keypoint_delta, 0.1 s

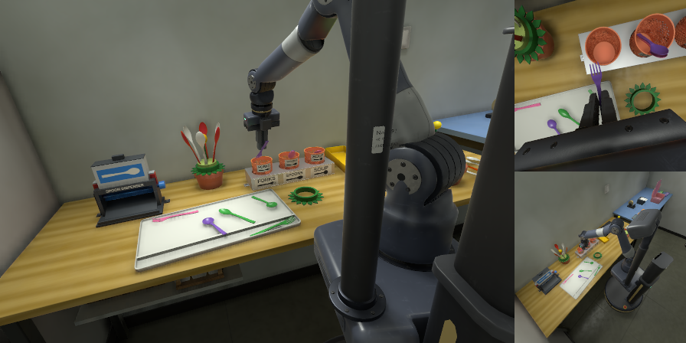R -10 280 879, -8 98 19, 94 1 35, 8. Base. Camera 468, -4 39 92, 100 9 0

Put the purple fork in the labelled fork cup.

R502492544506504480516504478
